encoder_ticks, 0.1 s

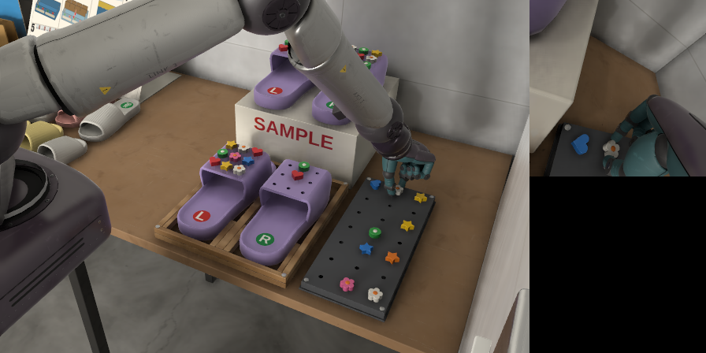R joints 47 71 19 70 -18 4 -9, 628 -359 18, 3 -1 -100, 94 -34 3, 10, tips 15 28 124, 16 62 126, 7 44 69, -10 41 61, -21 40 55. Torso joints 747. Base. Camera -233 -516 656, 71 37 -59, 46 -89 0
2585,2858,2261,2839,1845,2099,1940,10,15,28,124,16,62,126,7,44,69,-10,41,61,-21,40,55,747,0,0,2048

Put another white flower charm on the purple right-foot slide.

2588,2837,2263,2852,1847,2108,1942,0,15,32,124,16,56,125,6,44,69,-10,41,61,-21,40,55,748,0,0,2048
